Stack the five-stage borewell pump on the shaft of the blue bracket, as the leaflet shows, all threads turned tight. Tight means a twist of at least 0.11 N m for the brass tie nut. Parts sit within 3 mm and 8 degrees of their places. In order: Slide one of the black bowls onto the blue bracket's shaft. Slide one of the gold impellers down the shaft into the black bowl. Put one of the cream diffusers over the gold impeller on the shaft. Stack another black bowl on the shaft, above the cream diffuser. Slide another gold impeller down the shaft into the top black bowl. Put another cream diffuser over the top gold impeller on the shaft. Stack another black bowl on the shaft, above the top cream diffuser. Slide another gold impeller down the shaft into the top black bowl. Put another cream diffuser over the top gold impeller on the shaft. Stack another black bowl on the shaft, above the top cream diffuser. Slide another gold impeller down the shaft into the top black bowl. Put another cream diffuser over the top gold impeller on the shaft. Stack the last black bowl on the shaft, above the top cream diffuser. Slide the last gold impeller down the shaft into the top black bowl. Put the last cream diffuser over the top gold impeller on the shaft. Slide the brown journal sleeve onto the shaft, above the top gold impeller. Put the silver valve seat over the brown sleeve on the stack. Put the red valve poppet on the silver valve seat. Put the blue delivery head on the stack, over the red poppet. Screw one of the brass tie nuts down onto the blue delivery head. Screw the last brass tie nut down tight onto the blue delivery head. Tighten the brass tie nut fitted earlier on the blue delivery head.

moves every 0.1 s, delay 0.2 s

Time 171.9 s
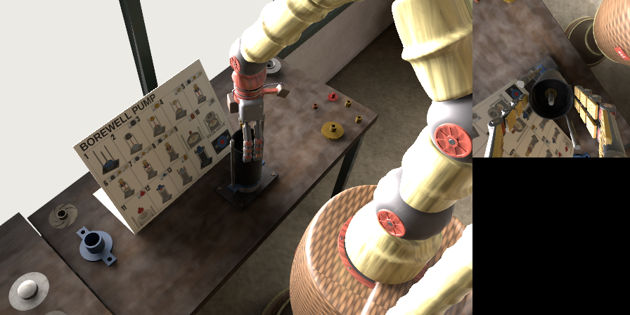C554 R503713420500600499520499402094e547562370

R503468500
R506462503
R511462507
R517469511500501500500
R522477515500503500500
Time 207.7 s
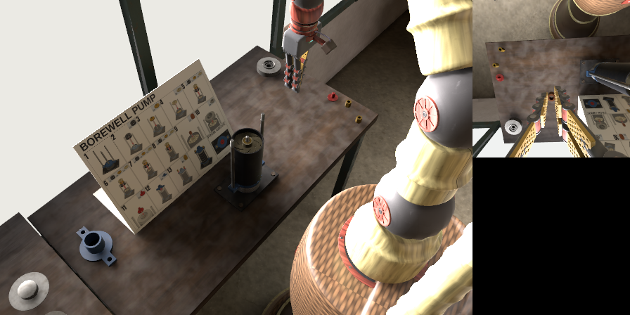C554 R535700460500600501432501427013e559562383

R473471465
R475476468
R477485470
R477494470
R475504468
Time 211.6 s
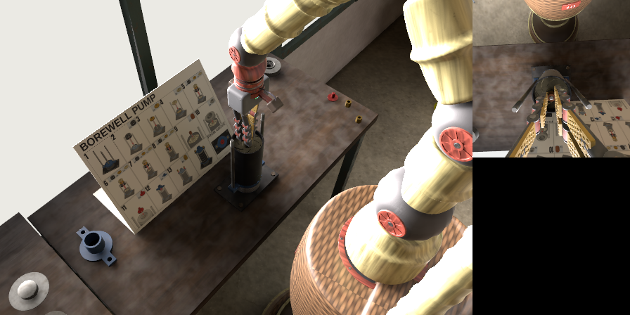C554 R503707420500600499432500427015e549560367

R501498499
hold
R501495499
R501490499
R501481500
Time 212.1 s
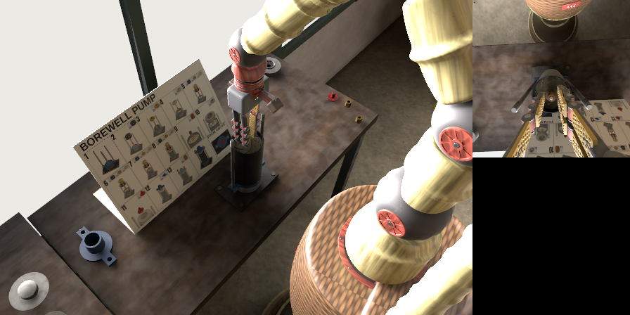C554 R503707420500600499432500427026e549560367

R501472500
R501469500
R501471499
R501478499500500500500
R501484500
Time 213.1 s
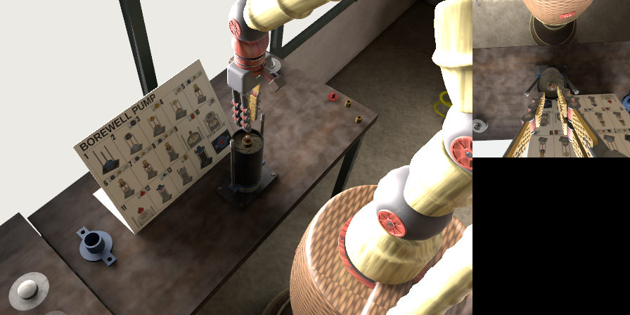C554 R503691420500600500432500427026e556555359

R503498506500501500540
R504498515500502500540
R506499529500503500540
R508500540500504500540
R511500550500505500540
R512501556501506500540
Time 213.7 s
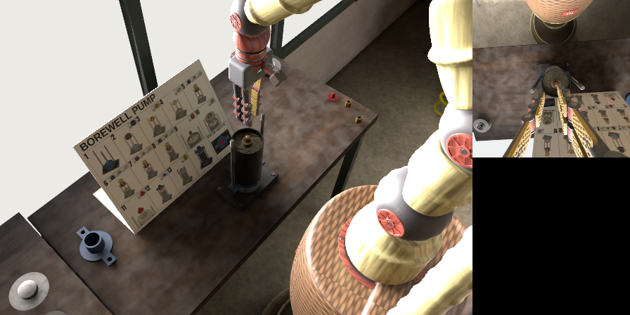C554 R504691425500600500430500428026e555556362

R513505558501507500540
R513509558501507500540
R512514556501507500540
R512518555502507500539
R511523553502506499500
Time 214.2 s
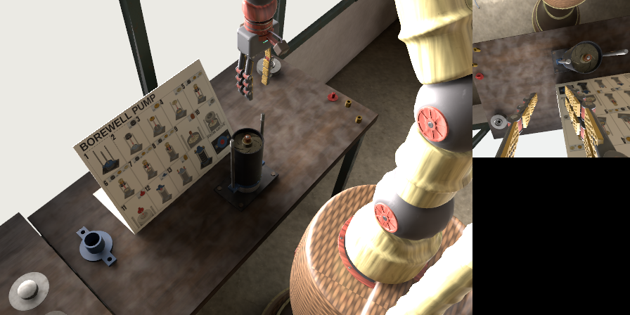C554 R509693453500600499423499436063e551562380

R511526552502506499500
R510528551501507500500
R510529550502507500500
R510530549502507500500
R510530549502507500500
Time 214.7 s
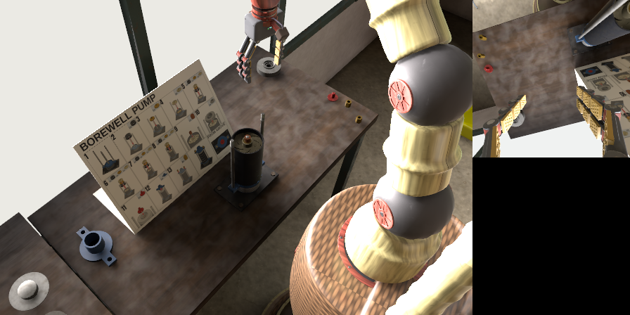C554 R514706481500600498416499445101e547575402

R509529549502506500500
R510530550502506500500
R509530550502507500500
R509530550502507500500
R509529549502507500500
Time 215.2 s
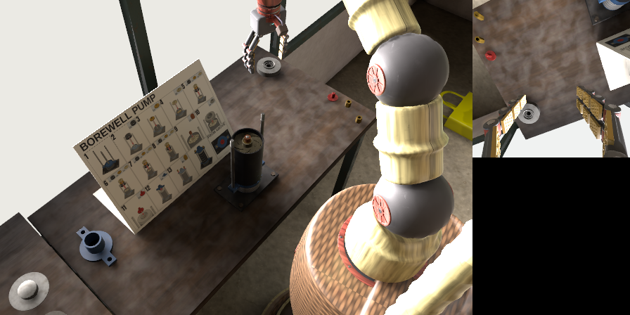C554 R519722506500600499411500455101e546594423

R509529547501506500500
R509527543502506500500
R507525538502505500500
R506520530502504500500
R504516523502503500500
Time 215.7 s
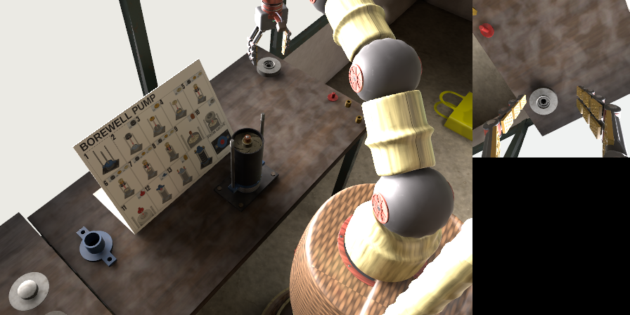C554 R524737531500600498406500466101e547620440

R502512514
R501509506
R500504501
hold
hold
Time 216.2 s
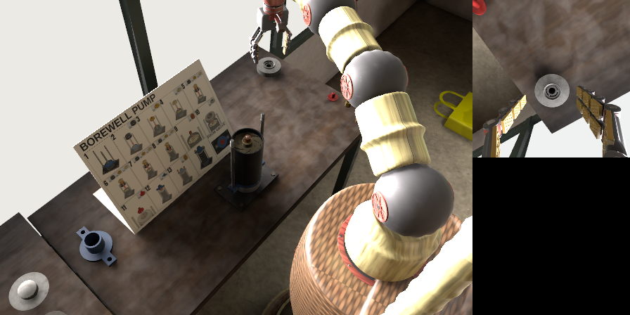C554 R526746542500600499405500470101e548637446

hold
hold
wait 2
R500497497
R500497496
hold
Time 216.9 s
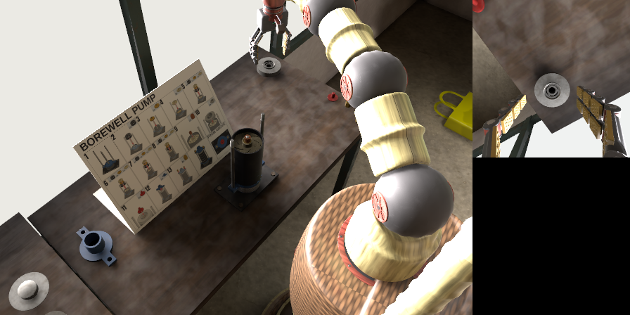C554 R525747542500600500405500470102e548637446

hold
hold
R500505499
R500512499500500501500
R500521498
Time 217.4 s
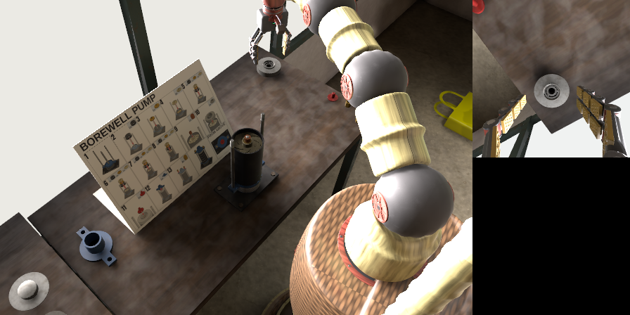C554 R525747542500600500405500470101e548637446

R500522498
R500519497
R500511498
R500504498
hold
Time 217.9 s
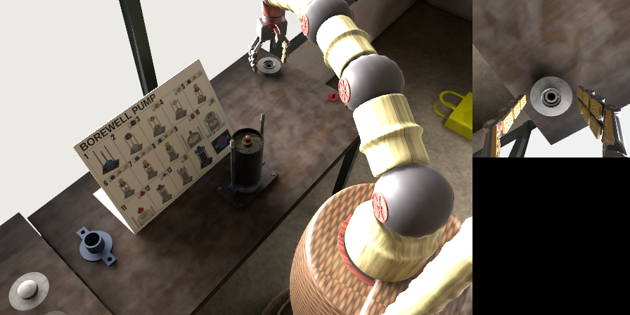C554 R525755542499600500405499470102e548644447

hold
hold
R500498498500500500460
R500498498500500500460
R501498498500500500460
hold
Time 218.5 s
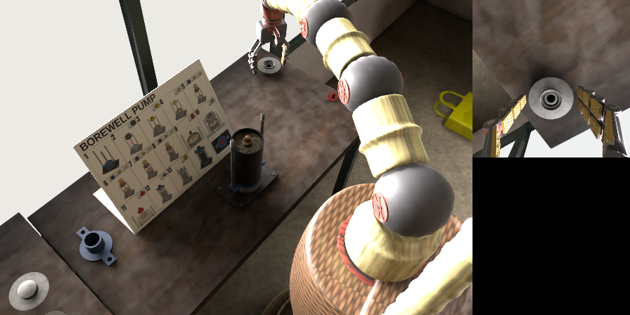C554 R525758542499600500405499470101e548645447

R501498498500500500460
R500498498500500500460
R500498498500500500490
R500498498501500500490
R500498498501500500490
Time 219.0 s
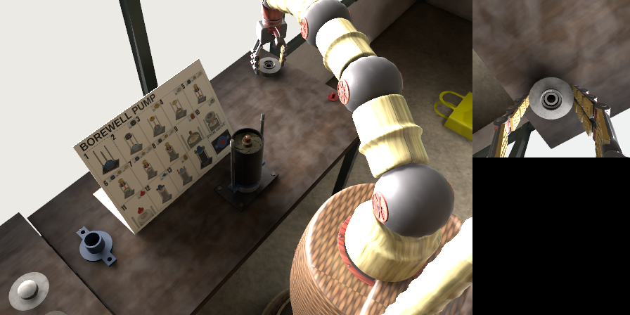C554 R525758542500600500405499470085e548646447

hold
R500494498
R500487498
R500475498500501500500
R500459499
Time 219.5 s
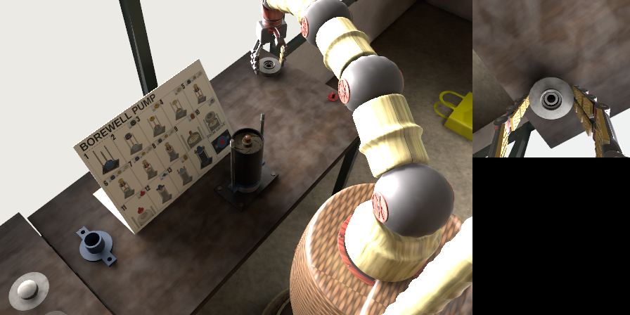C554 R525758542499600500405500470085e548645447

R501449497500503501500
R500447495500504500500
R499451489500504500500
R496457481500503500500
R495462470499503500500
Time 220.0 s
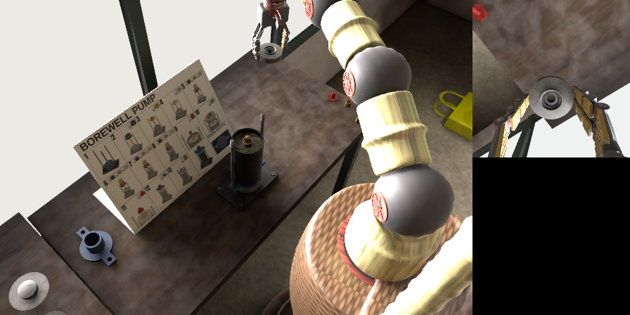C554 R525739541499600501403499474085e548631445

R493464460499504500500
R492466453499504500500
R491467449499505500500
R491467448499505500500
R491467448499505500500
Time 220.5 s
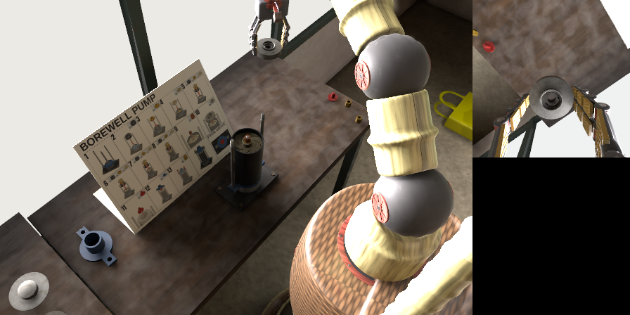C554 R522722523499600501402499480085e548606433

R491467448499504500500
R490467448499504500500
R490467448499505500500
R490467448499505500500
R491466448499505500500
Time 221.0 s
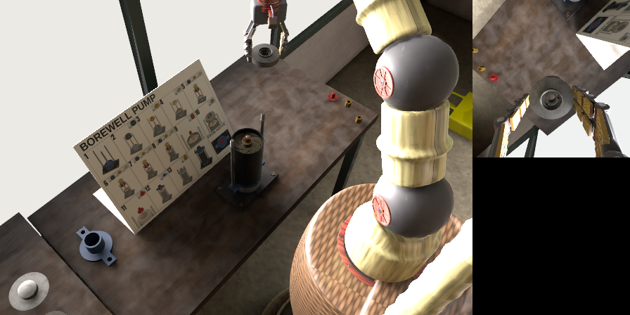C554 R517708498499600501401499489085e548584414

R491467448498504500500
R491467448498504500500
R490467448499505499500
R490468448499505499500
R490471447499505500500
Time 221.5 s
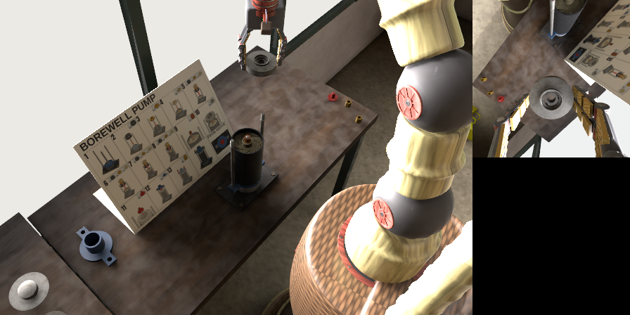C554 R513693472499600500400499497085e550567393

R490479446499504500500
R490488444499504500500
R489496444499504500500
R489500444499505500500
R490502448499504500500
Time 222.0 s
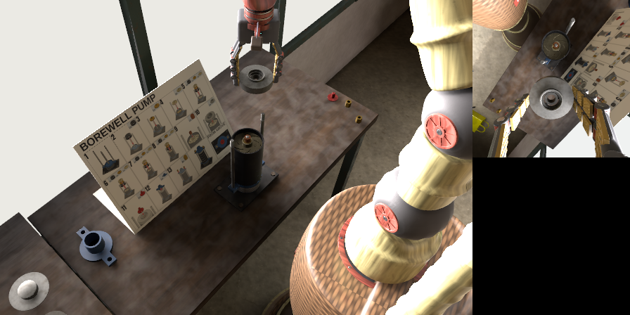C554 R508684445500600501400500505085e554557371

R492505454499504500500
R494511464
R495519473499502501500
R497525483
R499526491
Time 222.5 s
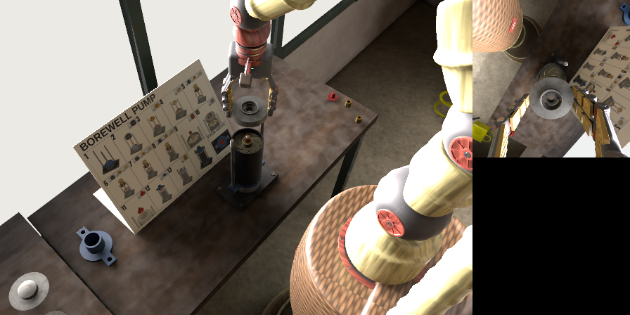C554 R504688422500600501401500511085e557555358

R500521497
R501514499
R501506500
hold
hold
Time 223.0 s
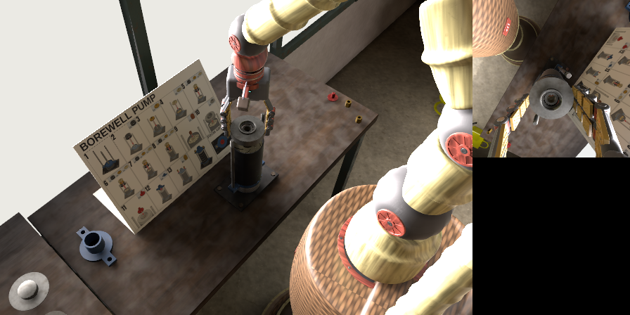C554 R503700419500600500401500512085e553557362

hold
hold
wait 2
R502498500
R502498501
hold
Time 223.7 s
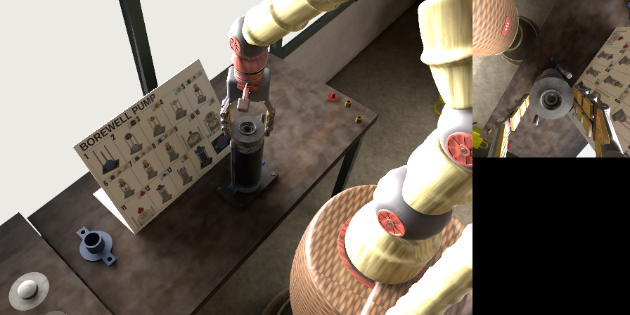C554 R503700419499600500401499512085e553558363

hold
hold
R501502499
R501507499
R501511499
R500511500
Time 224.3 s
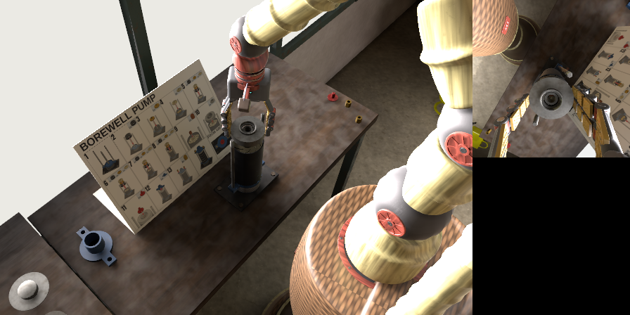C554 R503701420499600500401499512085e553558363

R501509500
R501506499
R501502499
hold
hold
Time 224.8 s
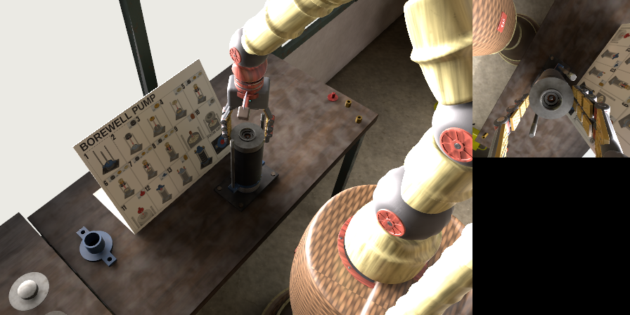C554 R503707420499600500401499512085e550560366

hold
hold
R501499500500500500510
R501499500500500500509
hold
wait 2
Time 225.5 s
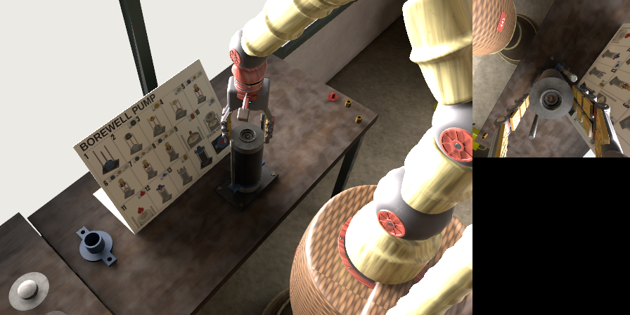C554 R503708419500600500401500512085e549560367

hold
hold
hold
R501495499
R501488499
R502478500
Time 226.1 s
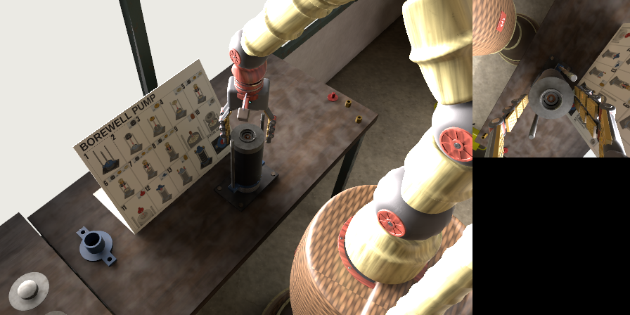C554 R503708420500600500401500512094e549560367

R503468502
R507465507
R514469514
R522479524
R530489533500499499500
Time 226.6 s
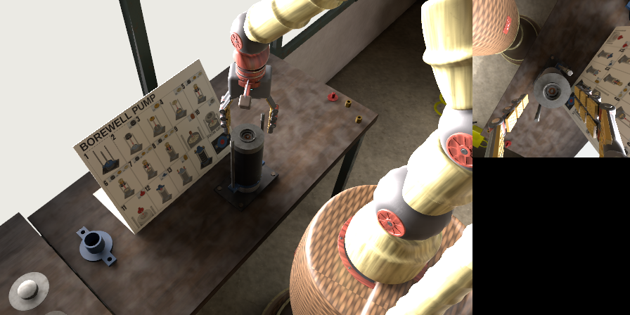C554 R504697420499600500401499512094e554557361

R536497539
R539500543500499499500
R540504544
R540511543
R539519541501499499500
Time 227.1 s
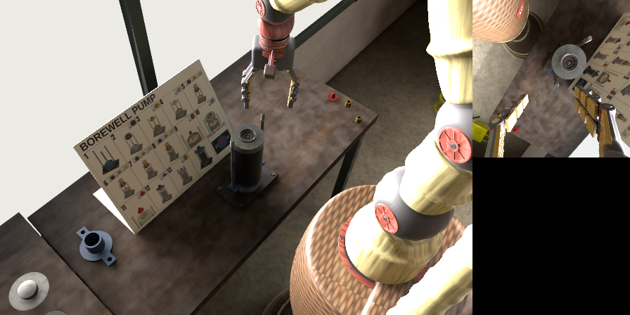C554 R518692437499600499401499511094e558556366

R537526539
R535530537501498499500
R534532537
R534532537
R535532537502499499500
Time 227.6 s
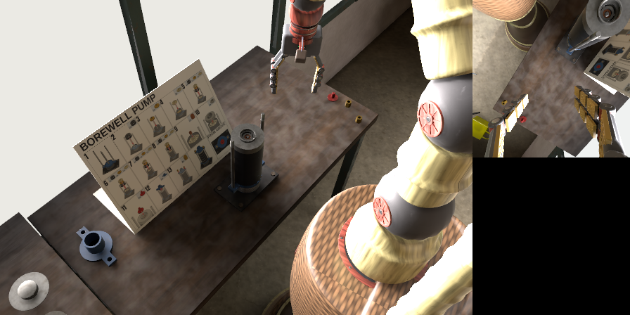C554 R537702458499600499400499509094e560563384

R535531536
R534531536
R533531537501499500500
R534532537
R534532536501499499500
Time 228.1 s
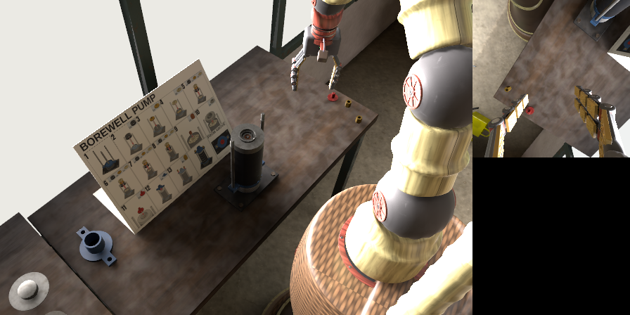C554 R554719477500600499400500508094e564575404

R534531536502499499500
R531529534502498499500
R528526531
R523523526
R519520520
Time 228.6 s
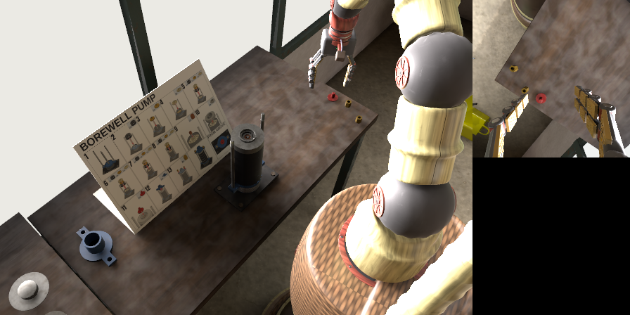C554 R570735496499600499400500506094e572591422

R512516513
R506512506
R502507502
R501503499
hold
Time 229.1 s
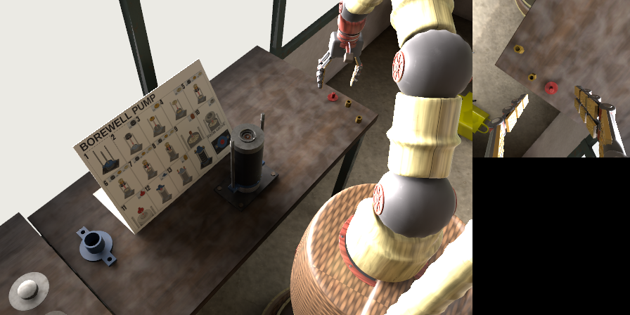C554 R579745506500600499400500505094e576602430

hold
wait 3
R499498498
hold
hold
hold
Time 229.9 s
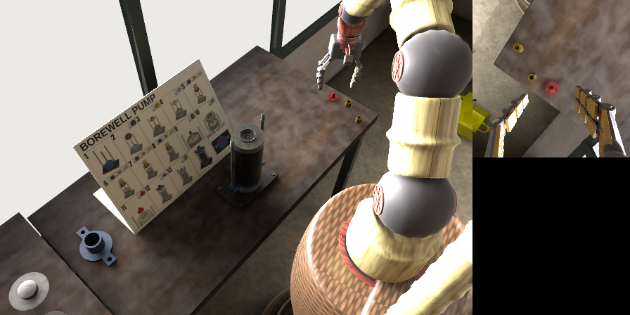C554 R579746506500600500400500505094e576603430

R500498499500500500460
R500498499500500500460
R500498499500500500460
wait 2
R501498498500500500460
R501498498500500500460
R501498499500500500460
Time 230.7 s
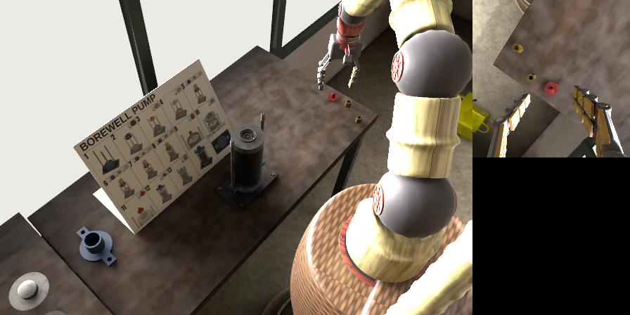C554 R578746506500600500400500505083e576603430

R500498499501500500462
hold
hold
hold
hold
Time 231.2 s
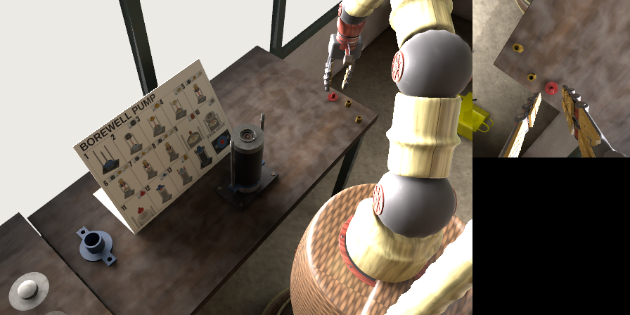C554 R579746506500600500400500505039e576603430

hold
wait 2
R500504498
R500510498501500500500
R500518497
R500519498502500501500
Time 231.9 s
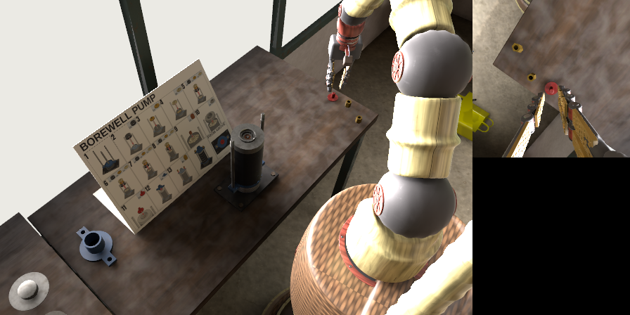C554 R579747506500600500400500505028e576603430

R500517498
R500510499
R500503499
hold
hold
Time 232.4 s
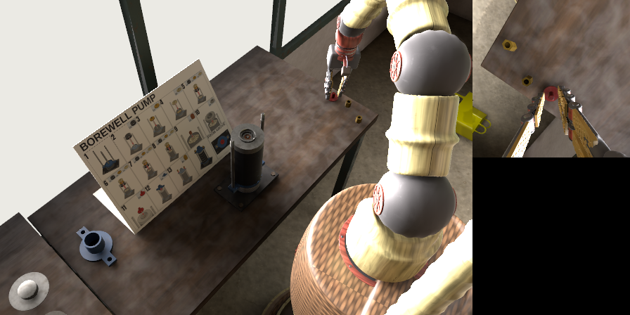C554 R578756506499600502400499505028e576608433

R500498499500500500472
hold
hold
hold
hold
hold
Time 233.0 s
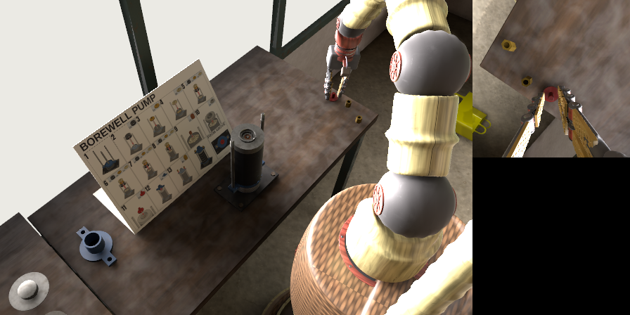C554 R578756506500600502400499505027e576609433

hold
hold
hold
hold
hold
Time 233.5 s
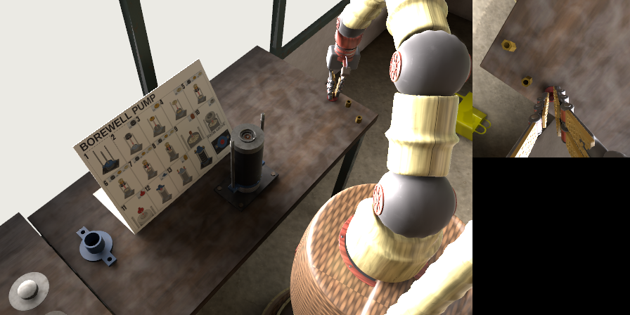C554 R578756505499600502400499505009e576609433

hold
R501497499
R501491499
R500483498
R499471497500498500500
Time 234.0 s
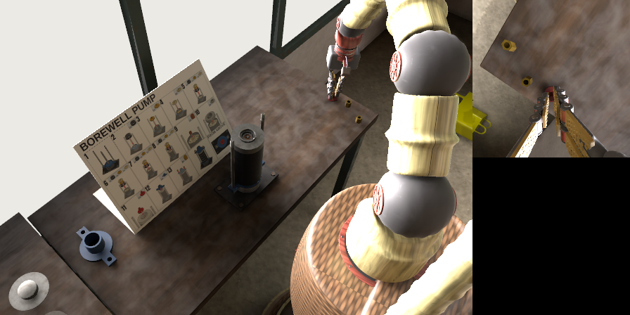C554 R579756506500600502400499505008e576609433

R498461496500495499500
R495455493500493499500
R492455490499493500500
R488459485499493500500
R485462483499492500500
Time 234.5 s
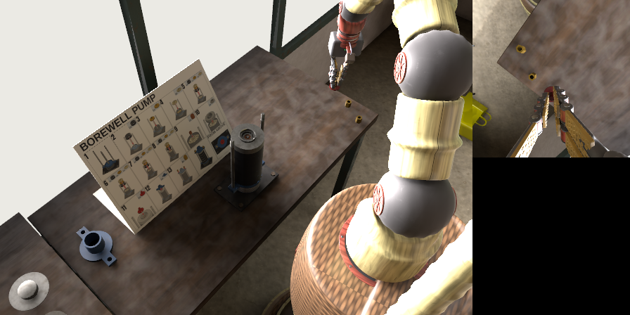C554 R577739504500600502400500498008e575598427

R481465478499492500500
R478465475499492500500
R474467469499491500500
R470467465499490500500
R468468462499490500500
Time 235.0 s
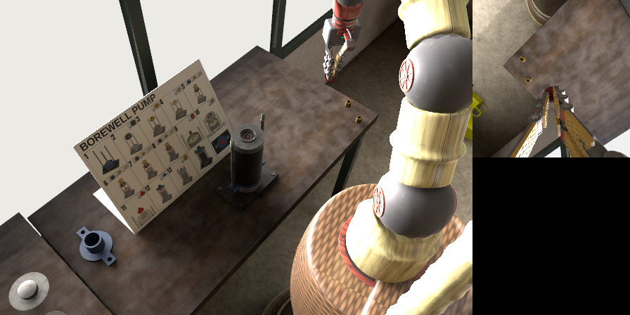C554 R568722494500600502401501485008e571584415

R467467462498490501500
R467468462498489501500
R467468462499489501500
R467468462499489500500
R467467462499490500500
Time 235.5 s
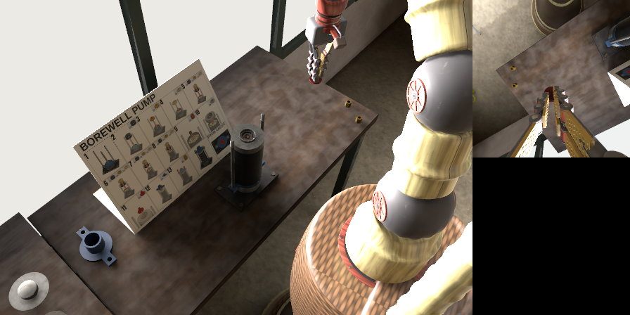C554 R552706476500600501406500467008e565570397

R467467462498490500500
R467468462498490501500
R467469462498489501500
R467470462499490501500
R467474463499490500500
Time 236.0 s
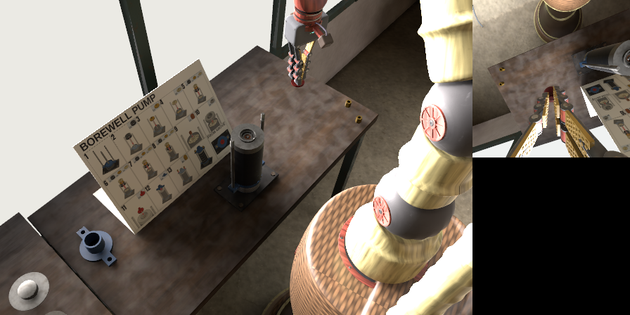C554 R537692459500600501412501452008e561559378

R468480464499491500500
R469490465498491501500
R469499464498492501500
R467506462499491501500
R465511461499491501500
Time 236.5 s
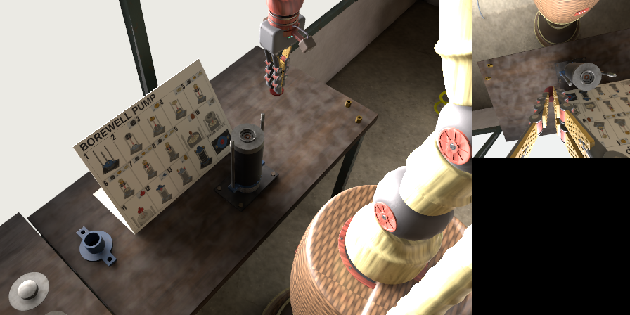C554 R520682438500600500422500437008e561554362

R468515463499491501500
R474519470499493501500
R483521480
R490522488
R496518495
